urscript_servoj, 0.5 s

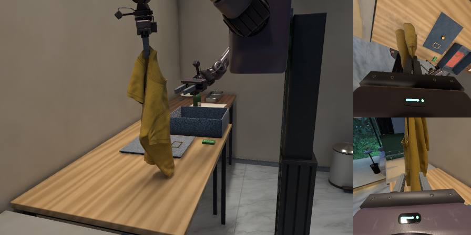R joints 63 81 -117 129 16 21 -133, 356 -75 1127, 36 92 -15, 93 -36 0, 36. L joints 138 25 -116 107 -68 41 11, 440 67 1292, 0 -9 -100, 34 -94 8, 3. Torso joints 902. Base. Camera 17 1010 1333, 31 -91 -27, -95 -31 -4
servoj([1.0980, 1.4058, -2.0393, 2.2591, 0.2864, 0.3674, -2.3144]) # right
rq_move(170) # right
servoj([2.4116, 0.4428, -2.0265, 1.8697, -1.1870, 0.7070, 0.1983]) # left
rq_move(249) # left
set_torso([0.902])
set_base([0.000, 0.000, 0.0000])

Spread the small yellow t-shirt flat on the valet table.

servoj([1.1014, 1.3941, -2.0344, 2.2608, 0.2811, 0.3535, -2.3170]) # right
rq_move(187) # right
rq_move(255) # left
